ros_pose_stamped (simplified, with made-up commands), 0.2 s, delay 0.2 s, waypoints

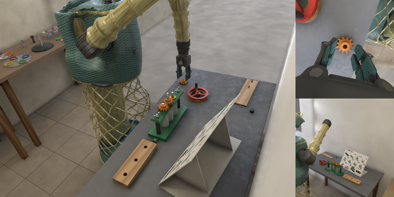R 424 178 57, 0 0 -100, -100 9 0, 50. Base. Camera 982 -1028 862, -47 65 -59, 85 52 -10
pose: {position: {x: 0.4237, y: 0.1777, z: 0.0570}, orientation: {x: -0.673, y: 0.740, z: -0.002, w: 0.001}}
gripper: {position: 0.0496}
base: {forward: 0.0000, left: 0.0000, turn_left: 0.000}

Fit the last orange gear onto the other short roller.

pose: {position: {x: 0.4237, y: 0.1767, z: 0.0378}, orientation: {x: -0.670, y: 0.742, z: -0.002, w: 0.002}}
